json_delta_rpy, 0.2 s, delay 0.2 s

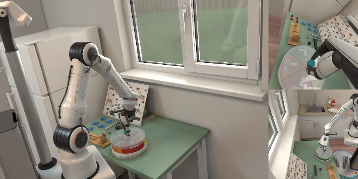R 432 339 132, 0 0 -100, 14 99 0, 18, tips 22 39 177, 22 93 179, 10 64 89, -14 60 80, -31 60 72. Base. Camera -69 -1045 957, 37 86 -36, 88 -44 -15

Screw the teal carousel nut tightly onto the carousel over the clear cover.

{"arm": {"position": {"x": -0.5, "y": 0.2, "z": -1.0}, "rotation": {"roll": 0.0, "pitch": -0.1, "yaw": 20.8}, "grip": 0.16, "ring": {"ring_x": 1.3, "ring_y": -0.3, "ring_z": 0.2}, "little": {"little_x": -1.6, "little_y": 0.0, "little_z": 0.2}}}
